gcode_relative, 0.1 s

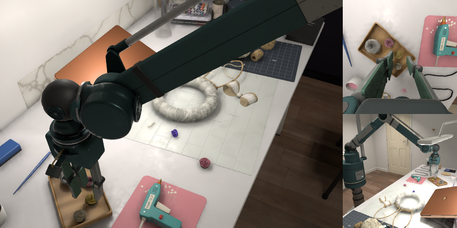R 994 350 828, 0 0 -100, -100 -9 0, 45. Camera 553 711 1589, 35 -64 -69, -88 -48 0

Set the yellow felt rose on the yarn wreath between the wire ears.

G91 G1 X1.7 Y1.0 Z-7.2
